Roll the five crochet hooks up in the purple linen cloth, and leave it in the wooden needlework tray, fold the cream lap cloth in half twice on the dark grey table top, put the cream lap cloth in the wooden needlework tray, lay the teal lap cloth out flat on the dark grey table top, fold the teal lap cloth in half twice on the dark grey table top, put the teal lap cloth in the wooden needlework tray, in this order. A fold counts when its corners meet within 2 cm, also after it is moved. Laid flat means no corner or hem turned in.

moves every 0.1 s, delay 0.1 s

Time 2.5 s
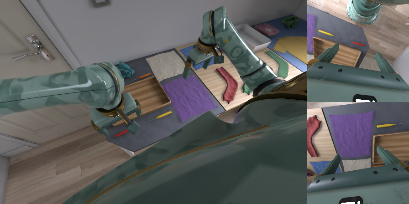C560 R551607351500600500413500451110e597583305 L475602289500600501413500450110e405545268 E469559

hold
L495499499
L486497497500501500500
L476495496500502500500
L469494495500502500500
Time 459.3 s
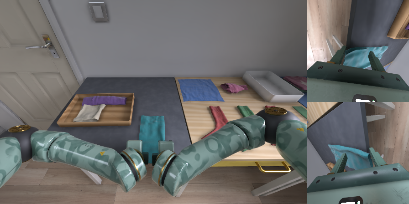C542 R512622306501582557499557418068e579564296 L486622310501582558501442582068e415574293 E500542

R500495501 L500494501
R500495500 L500495500
R500496500 L500496500
L500497500
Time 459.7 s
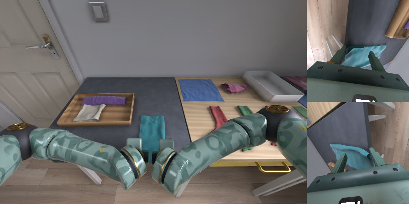C542 R512620306501582557499557418068e579563297 L486620310501582558501442582068e415573293 E500542

hold
hold
R500502496500500501488 L500502496500500500488
R500504492500500501476 L500504492500500500476
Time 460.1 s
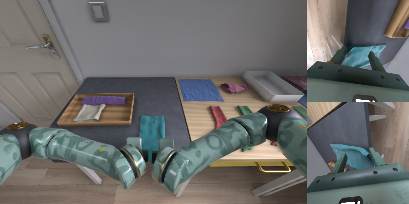C542 R512620307501582557499557418068e579562297 L486619310501582558501442582068e415572294 E500542

R500505492 L500505492
R500504493500500500488 L500504493500500500488
R500503494 L500503494
R500503495501500500490 L500503494500500500490
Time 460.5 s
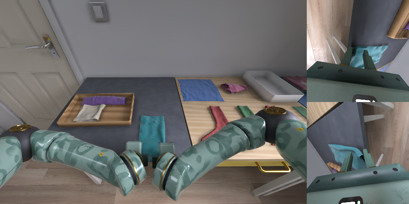C542 R512622304501582557498557418032e578564296 L486621307501582558502442582032e415574293 E500542

R500503495 L500503495
R500502496500500500493 L500503496500500500494
R500502497 L500502497
R500501497
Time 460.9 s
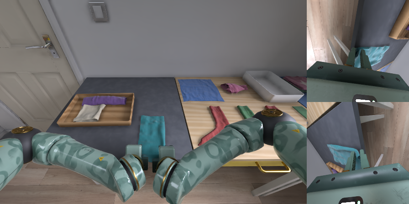C542 R512623302500582558498558418015e578566296 L486622305501582558501442582016e415576292 E500542

hold
L501499499
R500500500500500500492 L501499499500500500484
R500500500500500500492
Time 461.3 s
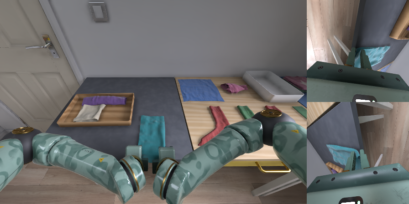C542 R512623301501582558498558418015e577566296 L486623305501582558501442582016e415576292 E500542

R500500500500500500495
hold
hold
hold
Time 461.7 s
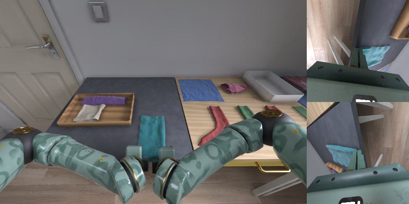C542 R512623301500582558498558418002e577566296 L486623305501582558501442582002e416576292 E500542

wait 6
R500495499499500499500 L500496499499500500500
R500490498498500499500 L499491498498500500500
R500486497497500500500 L499486498497500500500
R500483498496500500500 L500483498496500500500
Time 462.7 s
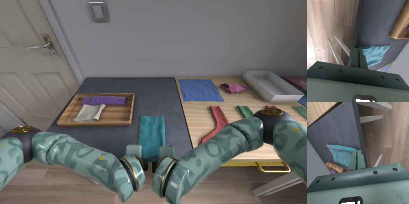C542 R512621301501583556499556417002e577563297 L486620304501583556501444583002e415574293 E500542

R500481498495500500500 L500481498495500500500
R500481498495500500500 L500481498495500500500
R500481498494500500500 L500481498494500500500
R500481499493501500500 L500481499493500500500
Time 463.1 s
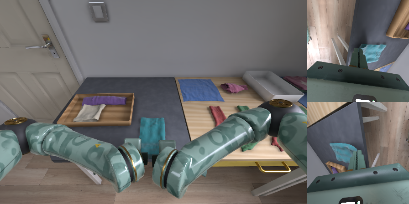C542 R512614300501586551499551414002e578558298 L486613304501586551501449586002e415569296 E500542

R500481499493500500500 L500481499493500501500
R500481499493500500500 L500482500493500501500
R500481500492500500500 L500482500492500500500
R500482501492500500500 L500482500492500500500
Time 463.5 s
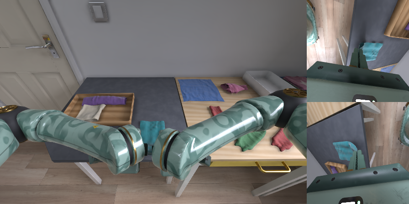C542 R512606300501591542499542409002e580551299 L486605304501591542502458591002e415560298 E500542

R500485502492500499500 L500484502492500500500
R500487504491500500500 L500486505491500500500
R500490509490500500500 L500491509490500500500
R501494512489500500500 L500495513489500500500
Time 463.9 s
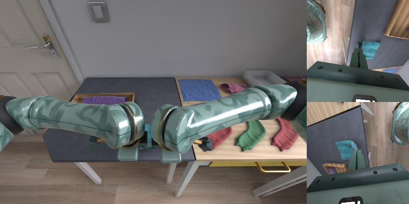C542 R512599301501595530499530405002e582545299 L486598305501596529502471596002e414554300 E500542

R501497514489500500500e503507498 L500497515489499499500e500504499
R500499515489500500500 L500498515489499499500e502506499
R500500515489500500500 L500499514490500500500
R500500514490500500500 L500500514490500500500
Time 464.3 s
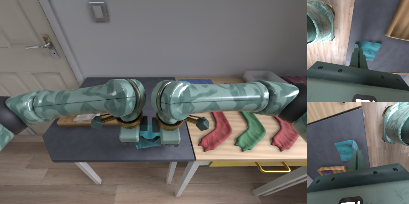C542 R512597307500599513499513401002e583547298 L486597311501599513501487599002e414555299 E500542

R500502514490500500500 L500502515491500500500
R500505515491500500500 L500505515491500500500
R500508515491501500500 L500507515491500500500
R501508514492501500500 L500508515492500500500
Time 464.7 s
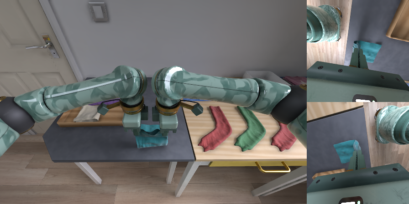C542 R512599314500600498499498400002e582549299 L486598317500600498502502600002e417555300 E500542

R501508514492500500500 L501508515493500500500
R500508514492500500500 L501508515492500500500
R500509514492500500500 L500508514492500500500
R500510513493500500500 L499510513493500500500
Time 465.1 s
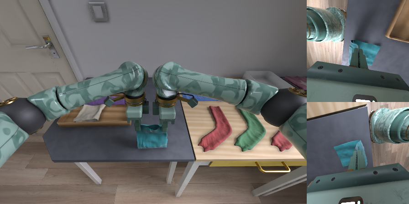C542 R512603321500599483498483401002e576552300 L487602325499599483502517599002e423557301 E500542

R501512512494500499500 L500511512495500500500
R500513511495500499500 L500512512496500500500
R500513511496500500500 L500513511496500500500
R500512510496500500500 L500513510496500500500
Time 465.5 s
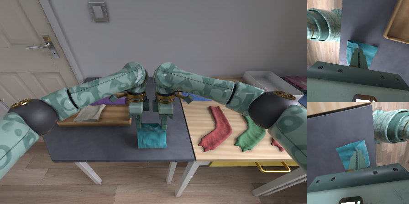C542 R512608326500597475498475403002e572554300 L487607329499597475502525597002e427559302 E500542

R500511508496500500500 L501510509496500500500
R501509505497500500500 L500507507
R501504502 L500504503499500500500
hold
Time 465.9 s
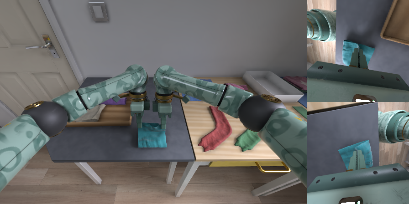C542 R512612329500595469498469405002e567557300 L487612333499595470502530595002e433561302 E500542

hold
R500499500
hold
L500500500
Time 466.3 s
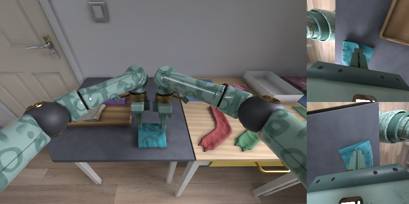C542 R512613330500595469498469405002e567557300 L487612334499595469502531595002e433561302 E500542

R500500501 L500501501
R500502502 L500501502
R500503504499500500500 L500502503499500500500
R500503505 L500504504
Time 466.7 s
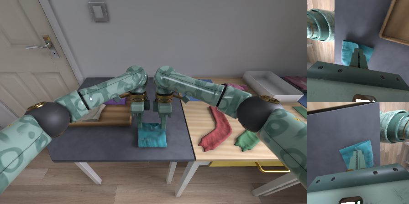C542 R512613330500595469498469405002e567557300 L487613334499595469502531595002e434561302 E500542

R500504505499500500500 L501504504499500500500
R501504505499500500500 L501504504
R501504505499500500500 L501504505499499500500
R500504505499500500500 L500504505
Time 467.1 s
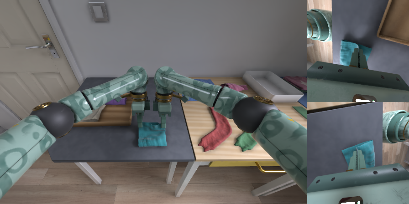C542 R513615333500594467498467406002e564558300 L487615336499595467502533595002e437562302 E500542

R501504505499500500500 L500504504499500500500
R501503505499500500500 L500504504
R501504505 L501504504499500500500
R501504504499500500500 L501503504
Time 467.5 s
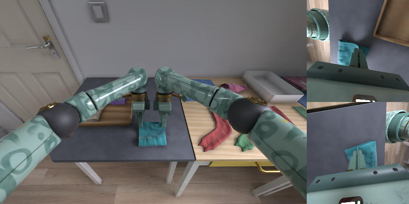C542 R513617336500594466499466406002e560559300 L487617338499594466501534594002e440562302 E500542

R500504503 L501503503499500500500
R500504503499500500500 L501503502499500500500
R500504502 L500504502
R500504502499500500500 L500504502499500500500
